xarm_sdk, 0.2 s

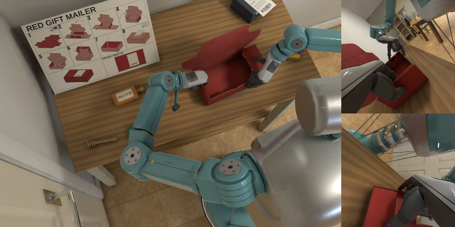R 401 -72 844, 44 31 -84, -74 66 -13, 68, tips 10 -13 122, 16 96 126, 6 44 74. L 443 112 828, 1 -25 -97, 0 97 -25, 0, tips 15 -38 123, 16 -55 123, 6 -44 67. Base. Camera 41 438 2139, 26 -13 -96, -42 -91 1
right.set_servo_cartesian([401.3, -72.4, 844.4, -171.0, 31.3, -127.4])
right.set_gripper_position(605)
right.move_thumb(10.0, -13.3, 121.6)
right.move_index(15.6, 96.0, 126.0)
right.move_middle(6.3, 44.0, 74.3)
left.set_servo_cartesian([442.9, 112.3, 827.5, -165.6, 0.3, -180.0])
left.set_gripper_position(0)
left.move_thumb(15.2, -37.6, 122.8)
left.move_index(16.4, -55.4, 123.2)
left.move_middle(6.0, -44.2, 67.4)
base.move(0.0, 0.0, 0.0)

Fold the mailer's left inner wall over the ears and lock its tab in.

right.set_servo_cartesian([400.0, -71.9, 835.2, -173.3, 30.6, -128.5])
right.set_gripper_position(469)
right.move_thumb(19.8, -6.2, 123.8)
right.move_index(14.8, 94.2, 126.3)
right.move_middle(6.4, 44.0, 73.8)
left.set_servo_cartesian([442.6, 111.7, 807.6, -164.9, 0.2, -180.1])
left.move_thumb(19.0, -63.1, 111.2)
left.move_index(20.8, -34.9, 113.0)
left.move_middle(6.0, -44.0, 65.4)
